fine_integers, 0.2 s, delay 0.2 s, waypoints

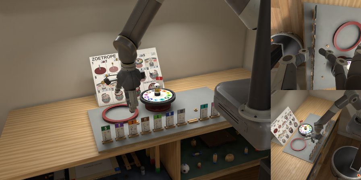R 389 422 933, 12 1 -99, 99 12 12, 17, tips 0 -21 176, 30 123 159, 0 19 178, -30 124 157. Base. Camera -548 529 1414, 91 -13 -40, -17 -98 -7
38914,42232,93338,20258,22869,1395,1683,0,-2104,17557,3035,12269,15885,0,1909,17836,-3034,12427,15693,0,0,0

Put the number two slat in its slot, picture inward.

38960,42176,89914,20690,22633,1261,1702,0,-2073,17549,3034,12545,15618,0,1917,17831,-3034,12335,15772,2,0,1
